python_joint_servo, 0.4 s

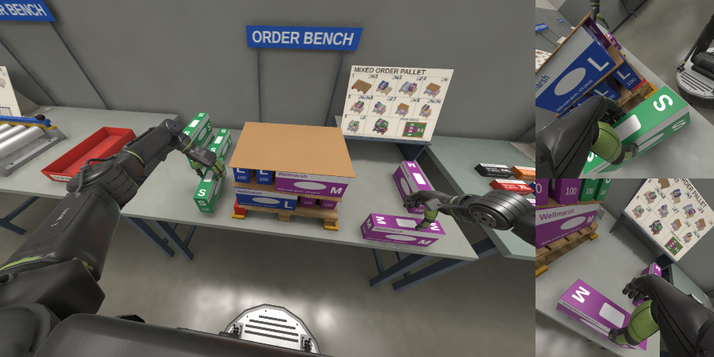R joints 93 81 -112 106 60 -40 39, 472 -416 151, 0 -2 -100, 100 1 0, 68, tips 15 5 125, 21 88 125, 4 88 125, -13 89 122, -28 91 108. L joints 71 36 -71 35 112 -85 -97, 572 318 123, 0 1 -100, 1 100 1, 46, tips 16 -17 124, 21 -78 125, 4 -78 125, -12 -77 122, -28 -88 109. Torso joints 408. Base. Camera 103 11 657, 67 9 -73, 14 -99 0
right.servo_j([1.621, 1.420, -1.956, 1.851, 1.055, -0.695, 0.679])
right.gripper.move(0.068)
right.move_thumb(0.015, 0.005, 0.125)
right.move_index(0.021, 0.088, 0.125)
right.move_middle(0.004, 0.088, 0.125)
right.move_ring(-0.013, 0.089, 0.122)
right.move_little(-0.028, 0.091, 0.108)
left.servo_j([1.243, 0.623, -1.235, 0.604, 1.947, -1.487, -1.699])
left.gripper.move(0.046)
left.move_thumb(0.016, -0.017, 0.124)
left.move_index(0.021, -0.078, 0.125)
left.move_middle(0.004, -0.078, 0.125)
left.move_ring(-0.012, -0.077, 0.122)
left.move_little(-0.028, -0.088, 0.109)
torso.move(0.408)
base.move(0.000, 0.000, 0.000)

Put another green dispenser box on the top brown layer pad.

right.servo_j([1.622, 1.420, -1.956, 1.852, 1.056, -0.696, 0.679])
right.move_ring(-0.012, 0.089, 0.122)
left.servo_j([1.405, 0.732, -1.271, 0.812, 1.996, -1.568, -1.491])
left.gripper.move(0.032)
left.move_thumb(0.018, -0.050, 0.115)
left.move_index(0.020, -0.059, 0.122)
left.move_middle(0.004, -0.067, 0.123)
left.move_ring(-0.012, -0.072, 0.121)
left.move_little(-0.028, -0.089, 0.110)
